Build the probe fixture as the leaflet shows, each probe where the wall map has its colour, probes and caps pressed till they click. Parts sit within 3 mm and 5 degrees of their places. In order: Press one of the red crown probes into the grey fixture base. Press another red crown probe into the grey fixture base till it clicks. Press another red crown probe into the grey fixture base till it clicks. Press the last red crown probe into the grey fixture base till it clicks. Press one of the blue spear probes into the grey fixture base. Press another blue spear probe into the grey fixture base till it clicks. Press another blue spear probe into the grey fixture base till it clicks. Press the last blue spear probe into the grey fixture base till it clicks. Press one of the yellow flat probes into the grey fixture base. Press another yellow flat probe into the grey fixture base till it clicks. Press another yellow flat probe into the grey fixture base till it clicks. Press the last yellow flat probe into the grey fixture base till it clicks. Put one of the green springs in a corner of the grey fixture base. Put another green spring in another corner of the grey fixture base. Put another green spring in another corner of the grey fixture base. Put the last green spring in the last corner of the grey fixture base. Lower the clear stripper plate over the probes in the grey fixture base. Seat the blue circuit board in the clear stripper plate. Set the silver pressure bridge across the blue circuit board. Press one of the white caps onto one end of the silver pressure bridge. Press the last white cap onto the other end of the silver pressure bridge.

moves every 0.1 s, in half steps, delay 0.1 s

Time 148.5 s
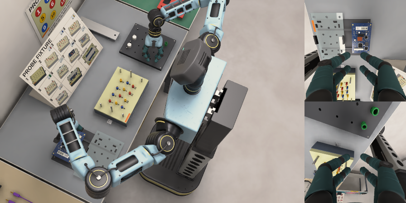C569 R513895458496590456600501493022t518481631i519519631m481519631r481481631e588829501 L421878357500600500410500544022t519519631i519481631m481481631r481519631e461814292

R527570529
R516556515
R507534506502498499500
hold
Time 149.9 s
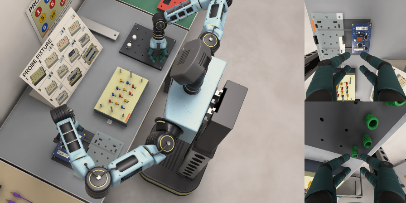C569 R519913465499590457600500498022t518481631i519519631m481519631r481481631e589831501 L421878357500600500410500544022t519519631i519481631m481481631r481519631e461814292

hold
hold
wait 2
Rt500504500i500495500m500495500r500504500
hold
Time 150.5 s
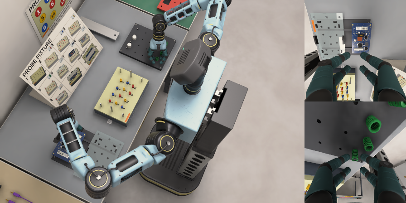C569 R519915465499591458600500498022t518481631i519519631m481519631r481481631e587831502 L421878357500600500410500544022t519519631i519481631m481481631r481519631e461814292

Rt500504500i500495500m500495500
Rt500504500i500495500m500495500r500504500
Rt500504500i500495500m500495500r500504500
Rt500499500i500499500m500495500r500504500
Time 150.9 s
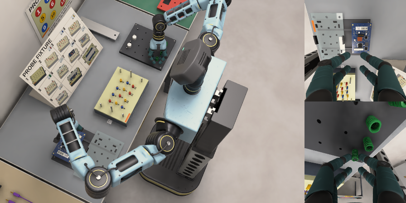C569 R519915465499591458600500498013t518485631i519515631m481514631r481485631e587831502 L421878357500600500410500544022t519519631i519481631m481481631r481519631e461814292

Rm500495500r500504500
Ri500500499m500495500r500504500
R502500499m500495500r500504500
Rm500496500r500504500
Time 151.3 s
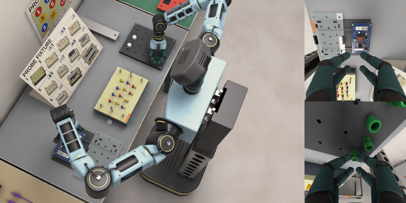C569 R519915465499591458600500498014t518484631i519514632m481509631r481489631e587831502 L421878357500600500410500544022t519519631i519481631m481481631r481519631e461814292

Rm500497500r500504500
Rr500504500
Rt500501500i500498500m500497499r500502500
Rr500501499
R502490499t500502500r500501499
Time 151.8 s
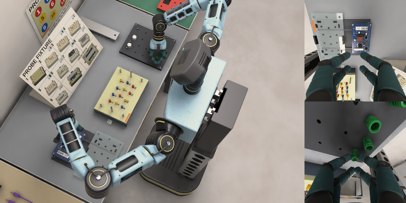C569 R519915465499591458600500498014t518484631i519514631m481506632r481492631e587831502 L421878357500600500410500544022t519519631i519481631m481481631r481519631e461814292

R502474499i500498499r500502499
R497446495
R490418487500498500500i500497499m500497499
R477400475
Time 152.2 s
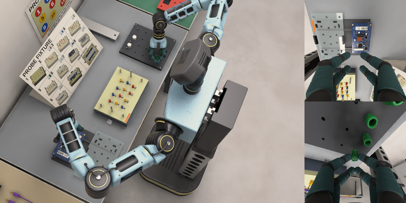C569 R519909465499591458600500498013t518485631i519514631m481506631r481492631e589831501 L421878357500600500410500544022t519519631i519481631m481481631r481519631e461814292

R462392458500494500500
R445398440500492500500
R429410425500492500500
R419426413499490498500
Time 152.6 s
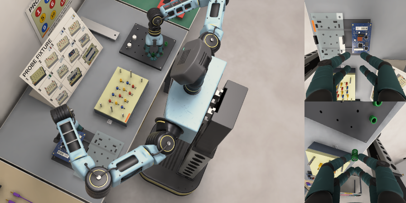C569 R512892458500591458600501501012t518485631i519513631m481505631r481492631e586829502 L421878357500600500410500544022t519519631i519481631m481481631r481519631e461814292

R411442407499490498500
R408454400498490501500
R405466397498490501500
R404476395498490501500
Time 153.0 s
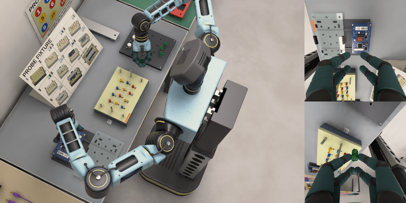C569 R497883443504591459600499507012t518485631i519513631m481505631r481492631e564822504 L421878357500600500410500544022t519519631i519481631m481481631r481519631e461814292

R402484396499490503500e351474451
R401492394499490503500
R401496394497490504500
R403504393497490504500
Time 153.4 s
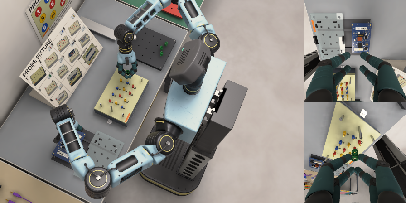C569 R480880426507591459599499513012t518485631i519513631m481505631r481492631e539817498 L421878357500600500410500544022t519519631i519481631m481481631r481519631e461814292

R402510396497490504500
R405518397499490503500
R405526399499490503500
R413532406499492503500
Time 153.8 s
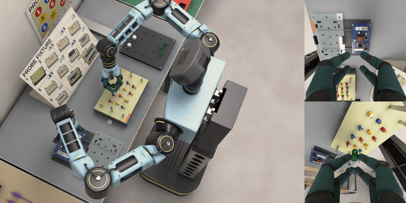C569 R464882409509591459598499520012t518485631i519513631m481505631r481492631e518819483 L421878357500600500410500544022t519519631i519481631m481481631r481519631e461814291

R424538419499494503500
R444542438499496503500
R466542461500496504500
R483534479
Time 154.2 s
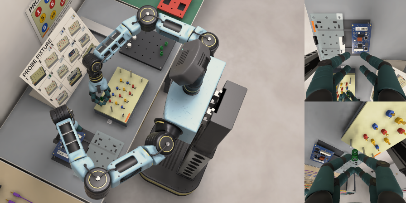C569 R452889396512591459597498524012t518485631i519513631m481505631r481492631e506824467 L421878357500600500410500544022t519519631i519481631m481481631r481519631e461814291

hold
hold
hold
R503502501
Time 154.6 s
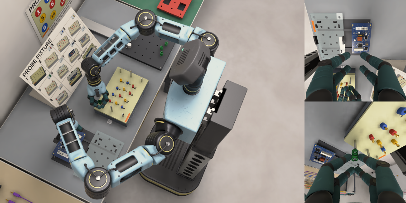C569 R450892395510591459597500525012t518485631i519513631m481505631r481492631e504827463 L421878357500600500410500544022t519519631i519481631m481481631r481519631e461814292

hold
R503500501
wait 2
R504502500
R504506500
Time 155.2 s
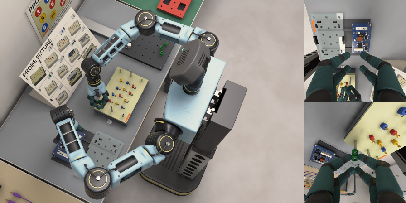C569 R450893395510591459597500525012t518485631i519513631m481505631r481492631e504827463 L421878357500600500410500544022t519519631i519481631m481481631r481519631e461814291

R504510500
R503512501
R504512503
R504514503
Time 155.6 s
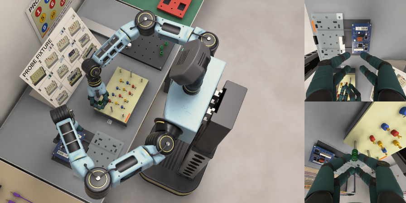C569 R450894395510591459597500525012t518485631i519513631m481505631r481492631e504828463 L421878357500600500410500544022t519519631i519481631m481481631r481519631e461814291

R504520503
R504526500
R504530500
R504532500
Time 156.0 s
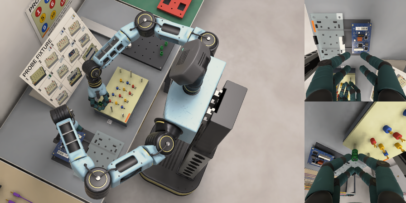C569 R450898395510591459597500525012t518485631i519513631m481505631r481492631e504830463 L421878357500600500410500544022t519519631i519481631m481481631r481519631e461814291

R503530501
R503526501
R503520501
R503512501
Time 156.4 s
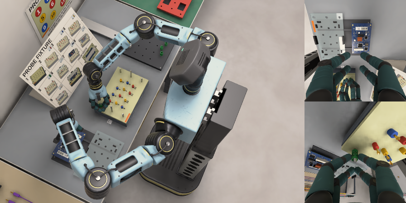C569 R450903395510591459597500525012t518485631i519513631m481505631r481492631e504833462 L421878357500600500410500544022t519519631i519481631m481481631r481519631e461814291

R503506501
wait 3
Ri500499500m500498500r500501500
Rt501500500i500501500m500500501r500499500
Rt500498500i500502500m500502500r500498500
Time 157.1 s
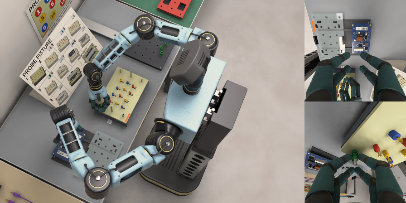C569 R450904395510591459597500525012t518485631i519513631m481505632r481492631e504833462 L421878357500600500410500544022t519519631i519481631m481481631r481519631e461814292

Rt500495500i500504500m500505500r500496500
Rt500492500i500507500m500513499r500490500
Rt500496500i500504500m500513499
Rt500500499
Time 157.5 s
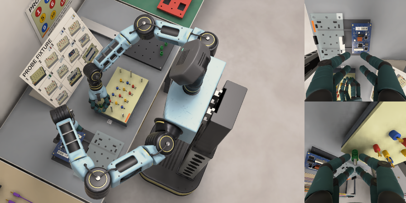C569 R450905395510591459597500525020t518481631i519517631m481510632r481488632e504834462 L421878357500600500410500544022t519519631i519481631m481481631r481519631e461814292

Rt500502500
hold
hold
R504496503
hold
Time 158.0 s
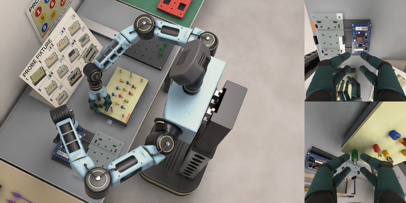C569 R450905395510591459597500525023t518480631i519519631m481520631r481481632e504834462 L421878357500600500410500544022t519519631i519481631m481481631r481519631e461814291

R503486501
R504472500
R510448506e504468514
R517422516e513450527
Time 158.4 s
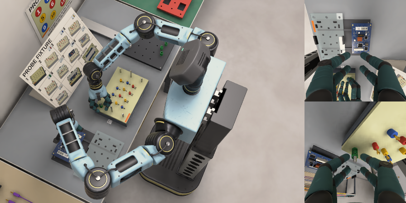C569 R450902395510591459597500525023t518480631i519519631m481520631r481481632e504833462 L421878357500600500410500544022t519519631i519481631m481481631r481519631e461814291

R534408535
R553408557
R572424577499500498500
R584444593
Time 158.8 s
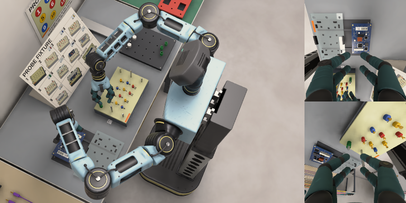C569 R456888401509591460597501524023t518480631i519519631m481520631r481481632e507823470 L421878357500600500410500544022t519519631i519481631m481481631r481519631e461815291

R592464600
R596480605
R596494605
R596504605
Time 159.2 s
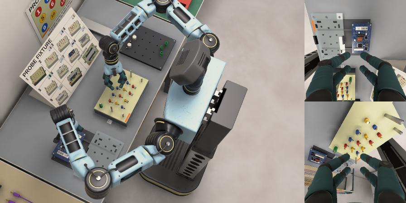C569 R470882417509591459597501524023t518480631i519519631m481520631r481481632e521819486 L421878357500600500410500544022t519519631i519481631m481481631r481519631e461815291

R596512605e611504567
R599518606
R596522605
R596528605
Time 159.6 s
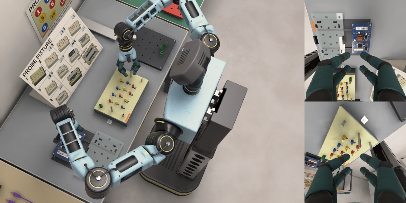C569 R486884435509591459597501524023t518480631i519519631m481520631r481481632e541819499 L421878357500600500410500544022t519519631i519481631m481481631r481519631e461815291

R595530603
R595534603
R595536601
R594540599
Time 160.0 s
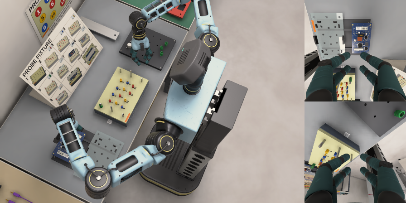C569 R501888452509591459597501524023t518480631i519519631m481520631r481481632e563824504 L421878357500600500410500544022t519519631i519481631m481481631r481519631e461815291

R594544599
R594546599
R593548598
R590552597
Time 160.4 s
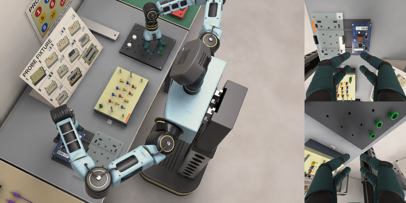C569 R516896469509590458597501524023t518480631i519519631m481520631r481481632e583829503 L421878357500600500410500544022t519519631i519481631m481481631r481519631e461815292

R585552590
R575552579
R561546562
R542542542
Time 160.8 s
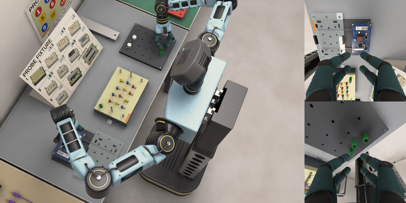C569 R529904484510590458597501524023t518480631i519519631m481520631r481481632e595831499 L421878357500600500410500544022t519519631i519481631m481481631r481519631e461815292

R525532526
hold
R506508504
hold
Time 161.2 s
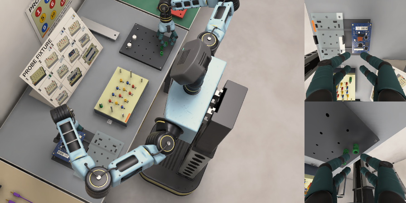C569 R533909488510590459597500524023t518480631i519519631m481520631r481481632e597831498 L421878357500600500410500544022t519519631i519481631m481481631r481519631e461815292

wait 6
R501498497
hold
hold
hold
R503510496
R503522496
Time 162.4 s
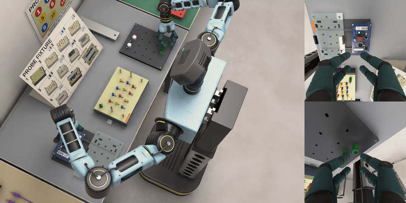C569 R533909488510591459597500524023t518480631i519519631m481520631r481481632e598831498 L421878357500600500410500544022t519519631i519481631m481481631r481519631e461815292

R503530496
R502528499
R504520498
hold
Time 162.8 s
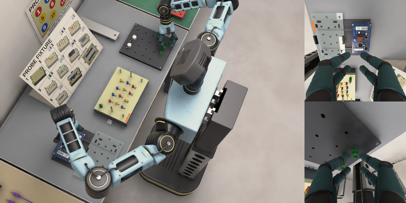C569 R533913488511591459597500524023t518480631i519519631m481520631r481481632e596831498 L421878357500600500410500544022t519519631i519481631m481481631r481519631e461815292

hold
hold
hold
Rt500506500i500495500m500495500r500506500
hold
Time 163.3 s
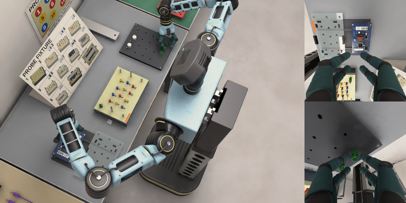C569 R533915488510591459597500524023t518480631i519519631m481520631r481481632e596831498 L421878357500600500410500544022t519519631i519481631m481481631r481519631e461815292

Rt500506500i500495500m500495500r500506500
Rt500506500i500494500m500495500r500506500
Rt500504500i500497500m500495500r500506500
Rt500500499i500499499m500495500r500506499
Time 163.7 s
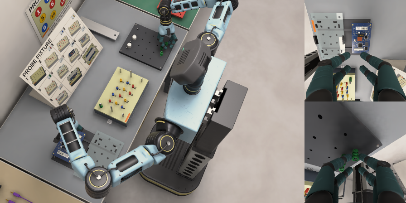C569 R533915488510591459597500524012t518486632i519515632m481515631r481487632e596831498 L421878357500600500410500544022t519519631i519481631m481481631r481519631e461815292

Rm500495500r500507499
Rt500500499i500499499m500495500
Rm500495500
Rm500495500
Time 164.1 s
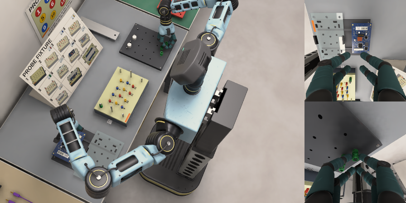C569 R533915488510591459597500524013t518486631i519515631m481509631r481494631e596831498 L421878357500600500410500544022t519519631i519481631m481481631r481519631e461815292

Ri500497499m500499499
Rt500502500m500498499r500502499
R499490498r500503499
R499474498t500502499
R494450487
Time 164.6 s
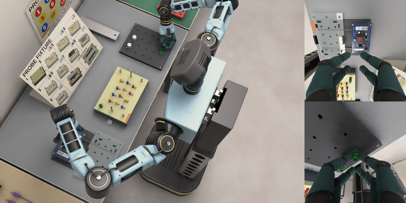C569 R533914488510591459597500524012t518486631i519515631m481508631r481494631e596831498 L421878357500600500410500544022t519519631i519481631m481481631r481519631e461815292

R488426470500498500500
R474416446500496500500
R462418421500494500500
R450428400500492500500
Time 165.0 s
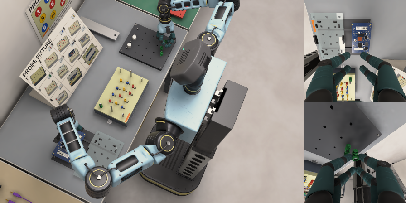C569 R531904484510591460597500525012t518486631i519515631m481508631r481494631e598831497 L421878357500600500410500544022t519519631i519481631m481481631r481519631e461815292

R444440387497492499500
R441452380497492499500e418486532
R439460376497492499500e397476531 Le499496503
R438468374498492501500
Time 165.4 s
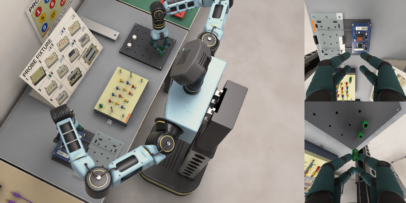C569 R522894467512591460596500529012t518486631i519515631m481508631r481494631e589830501 L421878357500600500410500544022t519519631i519481631m481481631r481519631e460814292

R438474374498492501500
R439478372498490501500
R438482370498490501500
R438484370498492501500e349472481
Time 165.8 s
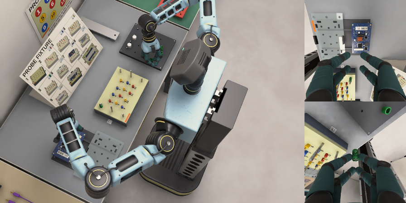C569 R511889446515591461594499534012t518486631i519515631m481508631r481494631e569825505 L421878357500600500410500544022t519519631i519481631m481481631r481519631e461814292

R438488370498492501500e349478466
R436490371498492501500e350482450
R435494369496492502500e357490437
R435498369496492502500e364494423
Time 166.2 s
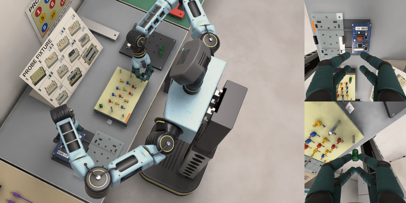C569 R500887425517591462592499539012t518486631i519515631m481508631r481494631e543821500 L421878357500600500410500544022t519519631i519481631m481481631r481519631e461814292

R437500368496492502500
R438504370499492503500
R439506372499492503500
R443510381499494503500
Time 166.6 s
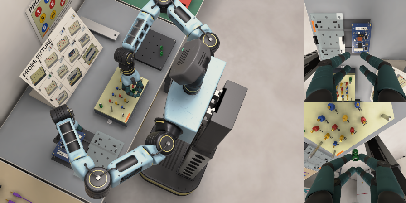C569 R489887404520591463590499544012t518486631i519515631m481508631r481494631e521820486 L421878357500600500410500544022t519519631i519481631m481481631r481519631e461814292

R449514393496494502500
R460522417
R473528444
R487526468499498503500
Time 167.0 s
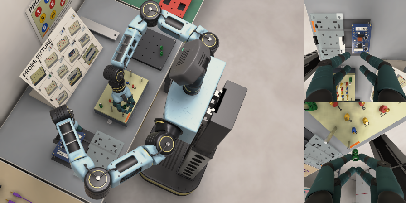C569 R480889386521591464588499548012t518486631i519515631m481508631r481494631e508823470 L421878357500600500410500544022t519519631i519481631m481481631r481519631e461814292

hold
hold
R502502499
hold
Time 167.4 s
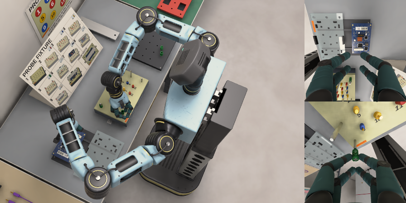C569 R478892382521591463587499549012t518486631i519515631m481508631r481494631e505825466 L421878357500600500410500544022t519519631i519481631m481481631r481519631e461814292

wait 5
R504500503
R504500505
hold
hold
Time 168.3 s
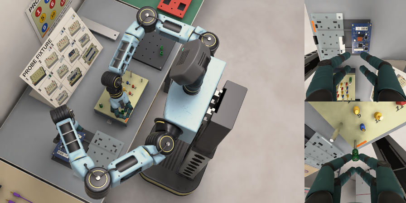C569 R478893382521591463587500549012t518486631i519515631m481508631r481494631e505825466 L421878357500600500410500544022t519519631i519481631m481481631r481519631e461814292

R503498501
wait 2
R503502501
R503506501
R503510501
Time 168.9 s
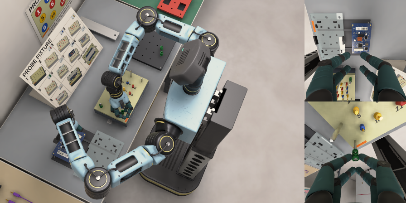C569 R478893382521591463587500549012t518486631i519515631m481508631r481494631e505825466 L421878357500600500410500544022t519519631i519481631m481481631r481519631e461814292

R503512501
R503514501
R503516501
R503520501
